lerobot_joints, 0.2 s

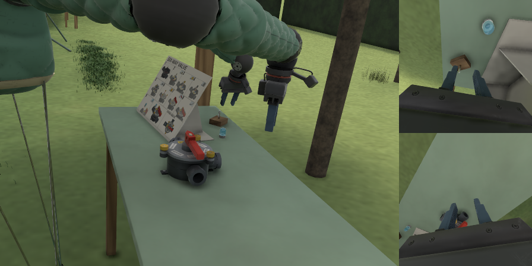R joints 84 91 -95 116 -96 80 81, 568 -610 263, 0 0 -100, -81 -58 0, 40. L joints 91 -1 -125 63 90 -77 138, 901 -85 132, 12 39 -91, -95 31 0, 37. Torso joints 848. Base. Camera -203 -1248 596, 60 72 -36, 79 -61 9
{"right_j1.pos": 84.1, "right_j2.pos": 90.8, "right_j3.pos": -95.5, "right_j4.pos": 116.2, "right_j5.pos": -95.6, "right_j6.pos": 79.5, "right_j7.pos": 80.6, "right_grip.pos": 36, "left_j1.pos": 91.3, "left_j2.pos": -1.3, "left_j3.pos": -124.7, "left_j4.pos": 63.4, "left_j5.pos": 90.0, "left_j6.pos": -76.7, "left_j7.pos": 137.9, "left_grip.pos": 33, "t1.pos": 848.3, "forward.pos": 0.0, "left.pos": 0.0, "turn_left.pos": 0.0}

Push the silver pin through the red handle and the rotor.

{"right_j1.pos": 84.0, "right_j2.pos": 90.7, "right_j3.pos": -95.7, "right_j4.pos": 116.1, "right_j5.pos": -95.7, "right_j6.pos": 79.2, "right_j7.pos": 80.5, "right_grip.pos": 36, "left_j1.pos": 90.0, "left_j2.pos": 1.5, "left_j3.pos": -124.7, "left_j4.pos": 62.3, "left_j5.pos": 85.9, "left_j6.pos": -77.7, "left_j7.pos": 135.8, "left_grip.pos": 33, "t1.pos": 851.6, "forward.pos": 0.0, "left.pos": 0.0, "turn_left.pos": 0.0}
